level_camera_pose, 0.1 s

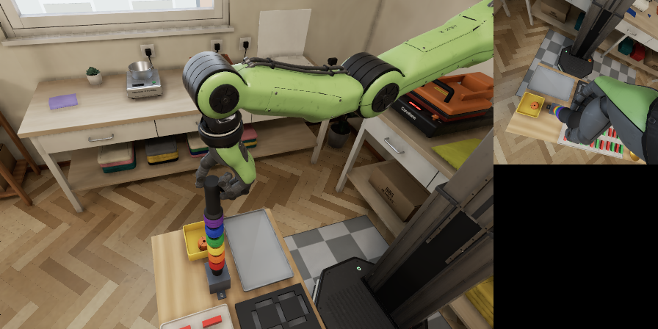R -44 396 346, -51 86 -1, 86 50 8, 34, tips 14 21 124, 24 70 125, 6 71 125, -10 42 56. Base. Camera 815, 3 69 72, 100 -5 0
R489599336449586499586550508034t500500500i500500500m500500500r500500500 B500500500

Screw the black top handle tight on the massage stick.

R489599336447583516581556480020t501511498i500495499m500493498r500501499
